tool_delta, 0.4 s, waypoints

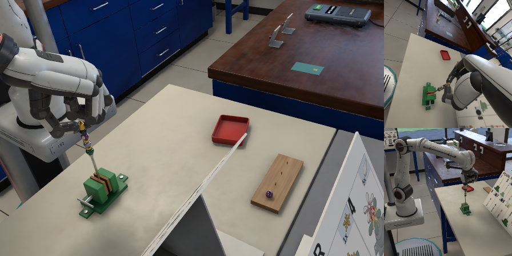R -235 393 519, 1 100 -1, 88 0 48, 0, tips 24 52 155, 26 79 157, 9 64 89, -14 60 80, -31 60 72. Camera 579, -5 61 79, 100 8 0

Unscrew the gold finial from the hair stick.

R501502500499502448500t502510495i502490495m500500500r499502499l501500500
